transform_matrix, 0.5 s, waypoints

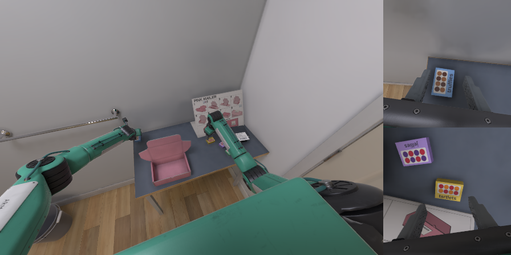R 655 -359 856, 18 -8 -98, -35 93 -14, 71. L 854 155 846, 64 -5 -77, -8 -100 1, 57. Base. Camera 133 -27 1556, 66 -23 -72, -33 -94 0
right matrix: -0.920 -0.351 0.176 0.655 -0.369 0.926 -0.083 -0.359 -0.134 -0.141 -0.981 0.856; gripper: 0.071
left matrix: 0.763 -0.077 0.642 0.854 -0.055 -0.997 -0.054 0.155 0.644 0.006 -0.765 0.846; gripper: 0.057
base: 0.000 0.000 0.000

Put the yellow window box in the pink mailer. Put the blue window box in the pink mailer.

right matrix: -0.996 -0.087 0.006 0.659 -0.087 0.996 -0.008 -0.360 -0.005 -0.008 -1.000 0.842
left matrix: 0.763 -0.076 0.642 0.853 -0.054 -0.997 -0.054 0.155 0.645 0.006 -0.764 0.847
